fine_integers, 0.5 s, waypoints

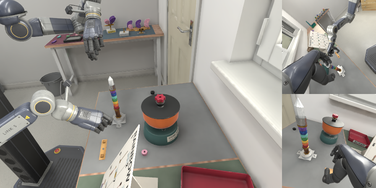R 504 -78 94, 1 37 -93, 100 -1 1, 29, tips 16 17 107, 16 78 108, 6 44 74, -10 40 66, -22 39 60. L 469 113 316, 3 0 -100, -10 100 0, 36, tips 15 -22 124, 23 -72 125, 7 -73 126, -10 -40 66, -22 -39 60. Base. Camera 769 -540 585, -15 80 -58, 99 12 -8
50374,-7805,9364,-20229,-20110,-3996,2861,1566,1694,10655,1610,7751,10757,626,4359,7413,-987,3986,6622,-2158,3898,5963,46932,11321,31555,-1554,31090,2,3587,1527,-2165,12408,2341,-7218,12504,674,-7284,12570,-1017,-3986,6588,-2163,-3880,5951,0,0,0

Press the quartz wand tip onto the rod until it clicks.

done
